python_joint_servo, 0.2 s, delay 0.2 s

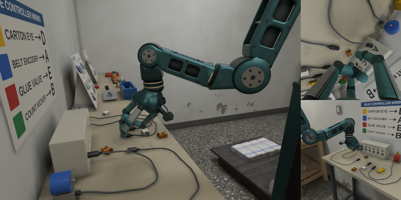R joints 17 10 100 -1 -113 -21, 497 -98 84, 60 3 -80, 80 4 60, 32, tips 0 29 107, 19 11 152, -19 11 152. Torso joints 800. Base. Camera 498 434 348, -13 -95 -30, -99 15 -3
arm.servo_j([0.296, 0.177, 1.741, -0.022, -1.975, -0.360])
arm.gripper.move(0.032)
arm.move_thumb(0.000, 0.029, 0.107)
arm.move_index(0.019, 0.011, 0.152)
arm.move_middle(-0.019, 0.011, 0.152)
torso.move(0.800)
base.move(0.000, 0.000, 0.000)

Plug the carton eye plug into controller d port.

arm.servo_j([0.344, 0.162, 1.649, -0.068, -1.976, -0.387])
arm.move_thumb(0.000, 0.029, 0.106)
arm.move_middle(-0.019, 0.011, 0.151)
